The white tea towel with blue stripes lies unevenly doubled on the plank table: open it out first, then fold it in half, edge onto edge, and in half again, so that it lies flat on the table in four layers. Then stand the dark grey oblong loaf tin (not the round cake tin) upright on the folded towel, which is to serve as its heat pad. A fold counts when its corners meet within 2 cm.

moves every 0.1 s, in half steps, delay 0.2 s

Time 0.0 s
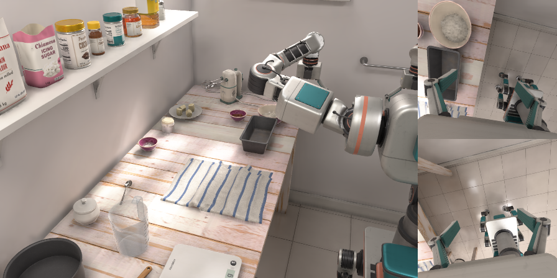C531 R705677602500600500595500467144e778613559 L605677632500600500595500467144e547626573

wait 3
L501502503
L501502503499498497500
L501504506
L501504506500498496500
L502504508500498496500e498516503
L502506511502496494500
L501508513502494494500
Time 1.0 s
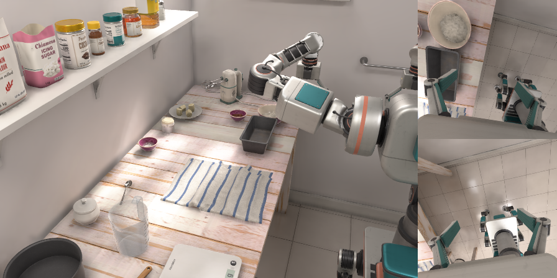C531 R705677602500600500595500467144e778613559 L605678633502600500595498468144e547627573

L500508514502494494500
L500508514500494493500e498516503
L498510515500492493500e496520502
L496512517501492491500e494524501
L494510520501490491500e494522498
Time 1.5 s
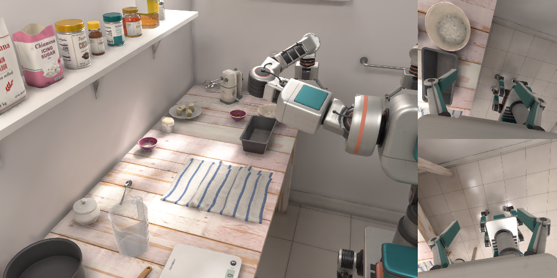C531 R705677602500600500595500467144e778613559 L606679636507600501596494472144e546630574

L493510519502490489500e493524500
L490512522502488489500e492522497
L485514524502488489500e490522494
Re501500498 L482514521502486489500e493524493
L479514522502486489500e495526492
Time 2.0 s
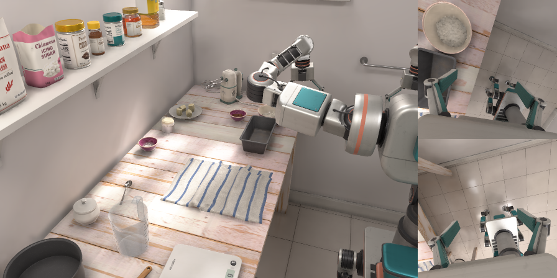C531 R705677602500600500595500467144e778613559 L604682640514599502597487479144e545635574

L475514524501484491500e494522491
L469514526502482489500e491522487
L464514527504480490500e489520484
L458514525503480492500e490522482
L452512524503480492500e490518479
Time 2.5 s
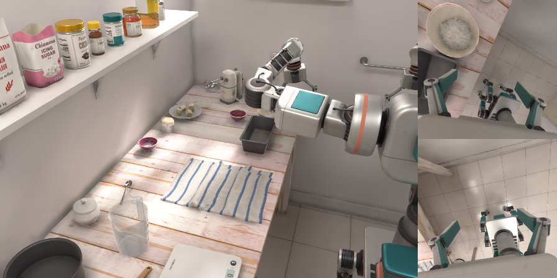C531 R705677602500600500595500467144e778613559 L599685646521598505597479491144e544640572

L444512524504478493500e488518478
L439510525504476493500e487514473
L434510522506476494500e488512474
L429508521505476496500e487508473
L423506517506474499500
